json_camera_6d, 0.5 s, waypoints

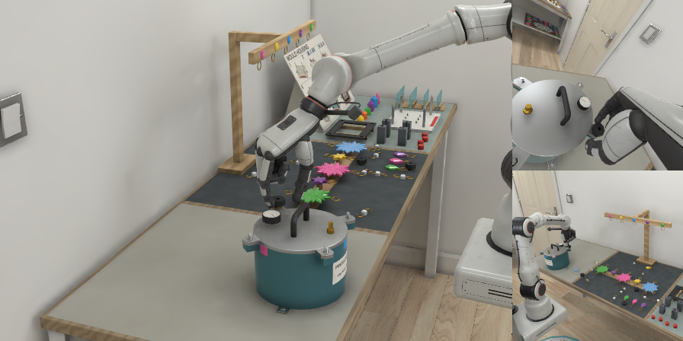R 63 58 1525, 2 93 37, -92 16 -35, 22, tips 22 37 177, 22 101 179, 9 61 106, -14 57 93, -31 56 84. Base. Camera 790, -3 -93 -37
{"arm": {"position": [0.063, 0.058, 1.525], "rotation": [0.385, 0.332, -0.861, -0.923, 0.157, -0.352], "gripper": 0.022, "thumb": [0.022, 0.037, 0.177], "index": [0.022, 0.101, 0.179], "middle": [0.009, 0.061, 0.106], "ring": [-0.014, 0.057, 0.093], "little": [-0.031, 0.056, 0.084]}, "base": [0.000, 0.000, 0.000]}

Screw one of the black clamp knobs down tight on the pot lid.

{"arm": {"position": [0.048, 0.059, 1.527], "rotation": [0.380, 0.335, -0.862, -0.925, 0.162, -0.345], "gripper": 0.020, "thumb": [0.021, 0.037, 0.176], "index": [0.021, 0.095, 0.178], "middle": [0.009, 0.061, 0.106], "ring": [-0.014, 0.057, 0.093], "little": [-0.030, 0.056, 0.084]}, "base": [0.000, 0.000, -0.001]}
